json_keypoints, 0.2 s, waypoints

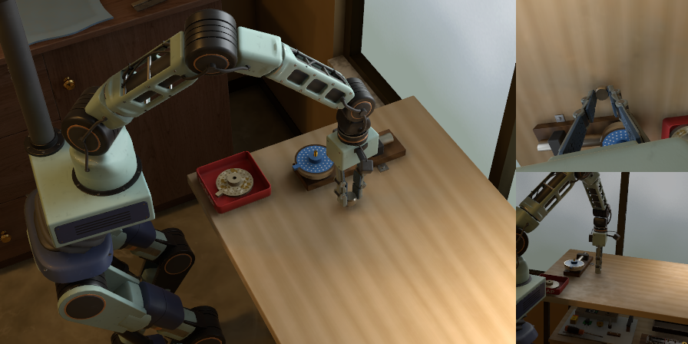R 527 -171 837, 1 0 -100, -98 -19 -1, 28. Camera -55 -1313 2273, 21 65 -73, 94 -34 -4
{"arm": {"points": [525.4, -170.7, 957.5, 550.3, -166.0, 837.7, 503.3, -175.2, 837.2]}}

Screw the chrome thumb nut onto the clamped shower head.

{"arm": {"points": [525.4, -170.1, 997.9, 544.0, -162.0, 878.1, 509.4, -178.3, 877.7]}}
